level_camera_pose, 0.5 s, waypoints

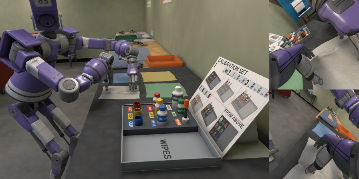R -187 436 1222, 0 100 -1, -4 1 100, 82, tips 15 -1 125, 21 96 126, 4 95 125, -13 96 122. L -35 435 1224, 0 100 0, -4 0 100, 83, tips 15 2 125, 21 -96 126, 4 -96 125, -13 -96 122. Base. Camera 480, -1 36 93, 100 3 0
R453609556500600499496501600082t500500500i500500500m500500500r500500500 L491609556500600500496500600083t500500500i500500500m500500500r500500500 B500500500

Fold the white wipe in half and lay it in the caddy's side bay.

R453611556500600499496501600096t500489498i500509499m500511500r500510500 L491609554500600500496500600096t500511499i500491499m500490500r501489500
